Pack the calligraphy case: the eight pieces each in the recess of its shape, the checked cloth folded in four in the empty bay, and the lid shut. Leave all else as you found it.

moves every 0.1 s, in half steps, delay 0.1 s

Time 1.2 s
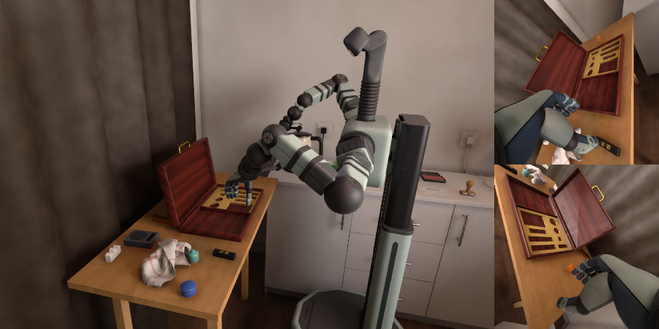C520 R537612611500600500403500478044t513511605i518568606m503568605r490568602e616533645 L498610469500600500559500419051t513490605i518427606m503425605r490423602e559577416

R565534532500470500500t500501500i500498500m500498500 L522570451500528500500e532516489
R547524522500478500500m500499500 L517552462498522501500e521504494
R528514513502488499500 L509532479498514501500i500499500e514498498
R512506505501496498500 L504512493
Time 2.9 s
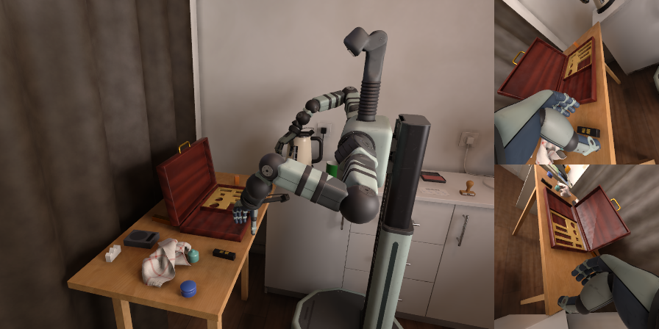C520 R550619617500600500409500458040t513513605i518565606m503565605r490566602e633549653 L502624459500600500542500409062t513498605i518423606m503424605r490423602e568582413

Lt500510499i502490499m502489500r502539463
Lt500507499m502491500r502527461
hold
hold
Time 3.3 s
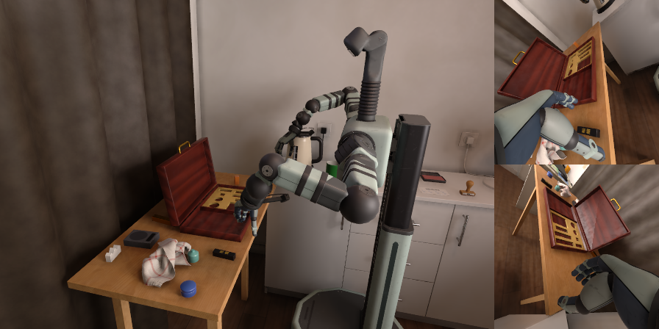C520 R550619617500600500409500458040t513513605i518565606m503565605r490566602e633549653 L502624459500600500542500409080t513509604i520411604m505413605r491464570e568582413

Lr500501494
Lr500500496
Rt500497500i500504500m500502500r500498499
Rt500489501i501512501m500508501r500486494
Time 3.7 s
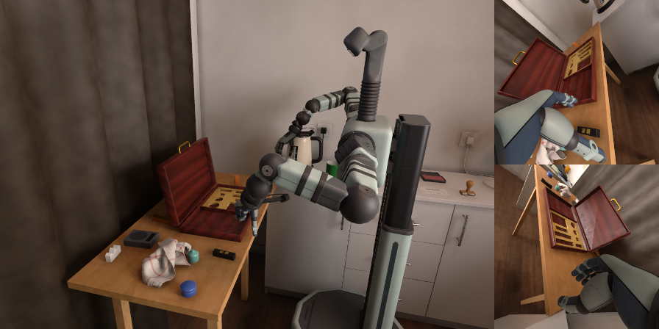C520 R550619617500600500409500458040t513513605i518565606m503565605r490566602e633549653 L502624459500600500542500409080t513510603i520411604m505411605r492467557e568582413

Rt500481500i502519500m501517501r501474481
Rt500480498i502519498m502521500r502470461
Rt500486498m502517499r502481460
Ri501506498
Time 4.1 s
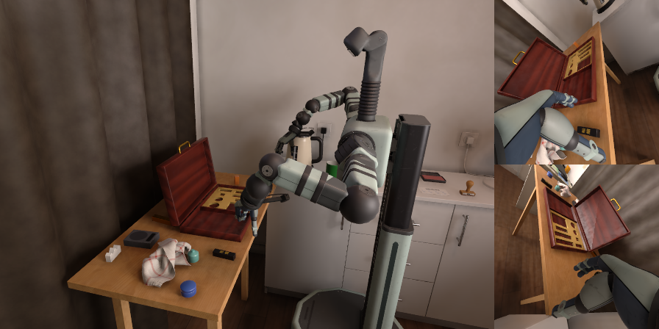C520 R550619617500600500409500458072t512497605i519583606m504580606r491540584e633549653 L502624459500600500542500409080t513510603i520411604m505411605r492466556e568582413

hold
Ri500501500r500500497
B501501500
B506506503
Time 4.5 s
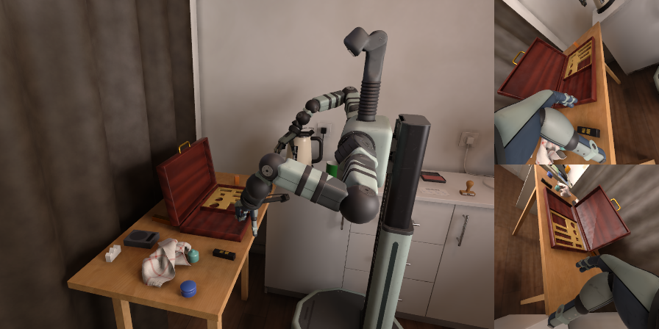C520 R550619617500600500409500458081t512490603i520589604m505590605r492534556e633549653 L502624459500600500542500409080t513510603i520411604m505411605r492466556e568582413

B515516507
B525526511
B533534514
B538540517
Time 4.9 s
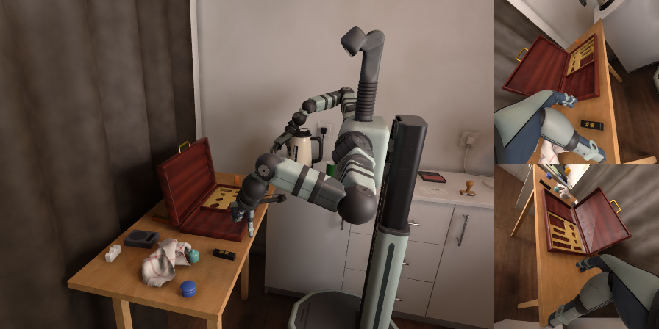C520 R542619612500600500410499457081t512490603i520589604m505590605r492534556e623549650 L497623454499600499543500410080t513510603i520411604m506411605r492466556e562582409

B540543518
B540543518
B537539517
B531533515
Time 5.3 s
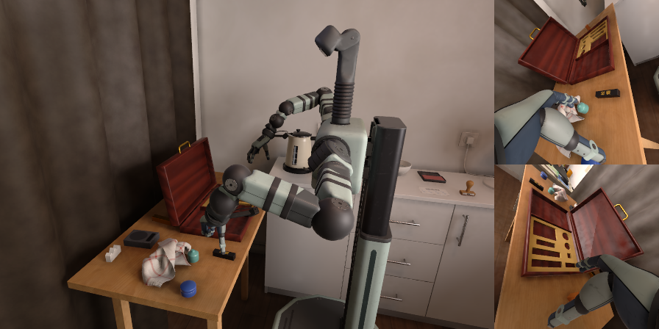C520 R514619596501600500412501452081t512490603i520589604m505590605r492534556e594549638 L477625436500600500548500412080t513510603i520411604m506411605r492466556e546582394

B523525511
B514515506
hold
hold
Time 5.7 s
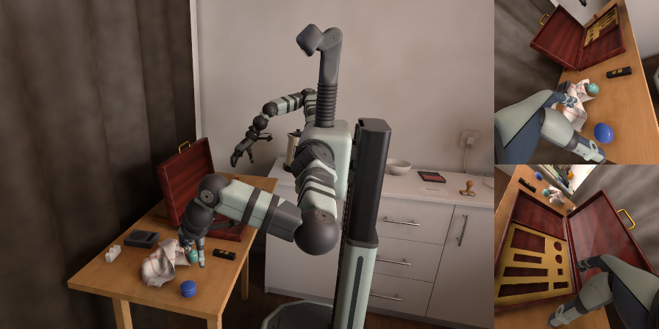C520 R497619584501600500414501449081t512490603i520589604m505590605r492534556e577550630 L466625423501600500551500414080t513510603i520411604m506411605r492466556e537582385

hold
L500498500
hold
hold
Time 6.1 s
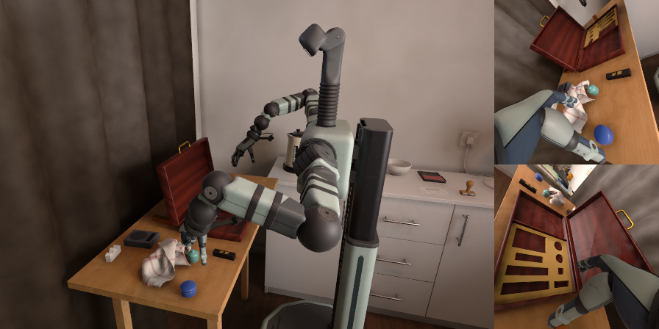C520 R499619586500600500414500449081t512490603i520589604m505590605r492534556e577549631 L468624424500600500551500414080t513510603i520411604m506411605r492466556e537582385

hold
hold
R505498503
hold
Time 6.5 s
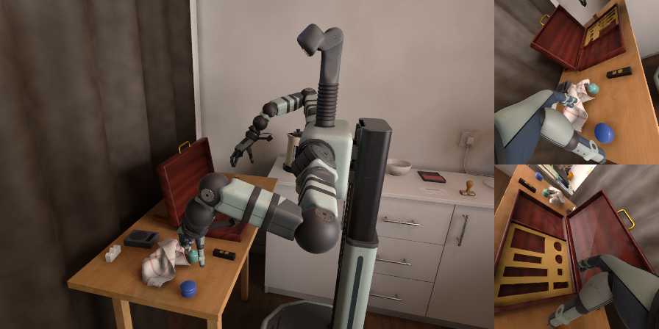C520 R498619585500600500414500449081t512490603i520589604m505590605r492534556e576549630 L467624424500600500551500414080t513510603i520411604m506411605r492466556e537582385

hold
hold
R502500499
hold
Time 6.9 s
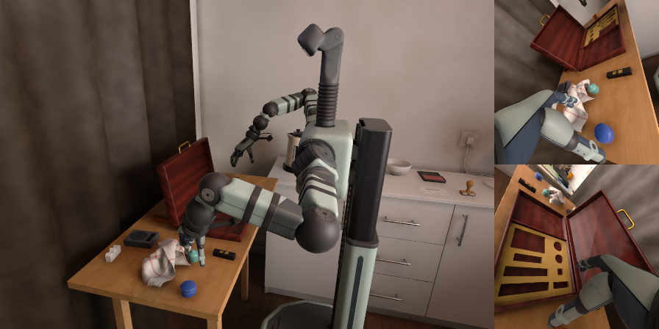C520 R498619585500600500414500449081t512490603i520589604m505590605r492534556e576549630 L467624424500600500551500414080t513510603i520411604m506411605r492466556e537582385

hold
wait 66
L496514499t500494501i500504501m500502500
L487530497t500491501i500508501m500505500
L481544497i500510501m500509500
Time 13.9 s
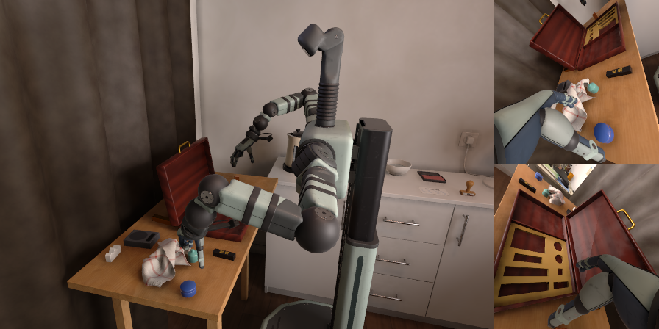C520 R498619585500600500414500449081t512490603i520589604m505590605r492534556e576549630 L466627424500600500551500414080t513507604i520413605m505411605r492466556e537582385

L481550497t500494500i500505500m500510500
L489544499t500496500i500504500m500505500
L496532499i500503500m500505500
L500516500t500490501i500504501m500504500r500500499
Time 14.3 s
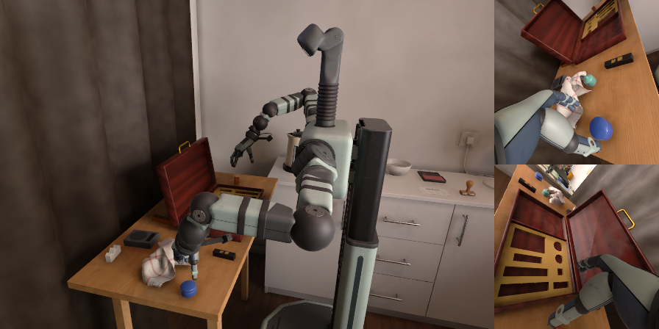C520 R498619585500600500414500449081t512490603i520589604m505590605r492534556e576549630 L462637423500600500551500414066t513499604i520421605m505421605r492466556e535581385

Lt500499500i501500500m500501500r500499500
Li500500499m500501500r500499500
Lr500500501
hold
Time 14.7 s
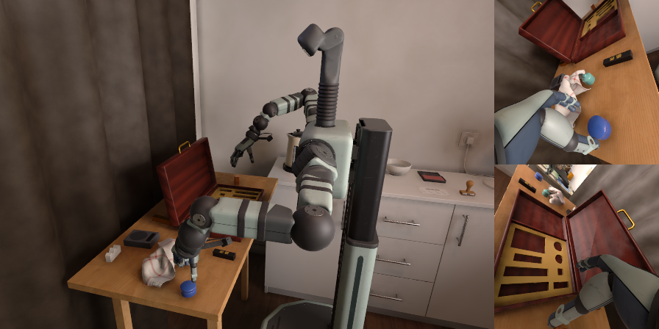C520 R498619585500600500414500449081t512490603i520589604m505590605r492534556e576549630 L462638423500600500551500414061t513497605i520423605m505423605r492466556e535581385

Lr500501500
Li500500501
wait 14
L500516500
L500534500
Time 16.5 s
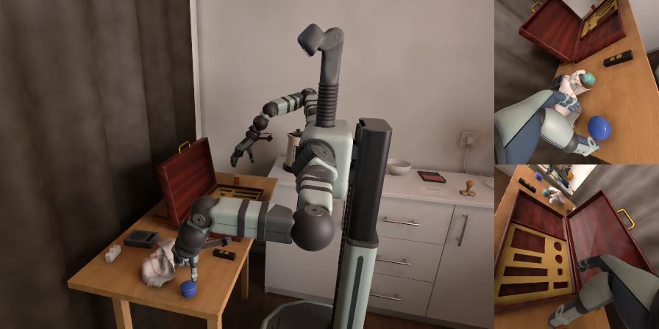C520 R498619585500600500414500449081t512490603i520589604m505590605r492534556e576549630 L462638423500600500551500414062t513498604i520423606m505424605r492467556e535581385

L500542500
L500540500
L500534500
L502528499
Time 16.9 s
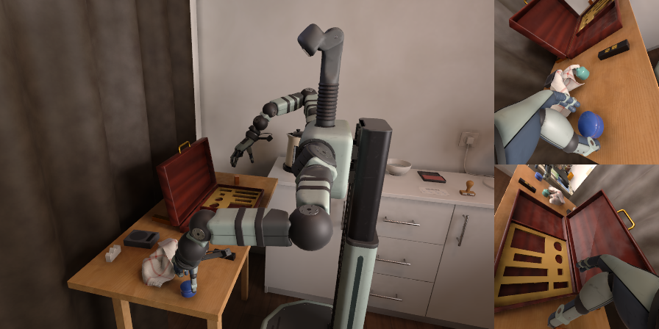C520 R498619585500600500414500449081t512490603i520589604m505590605r492534556e576549630 L461647423500600500551500414062t513498604i520423606m505424605r492467556e534581386

L502516501
L502504501
hold
L502498499t500498500m500502500
Lt500494500i500503500m500505500
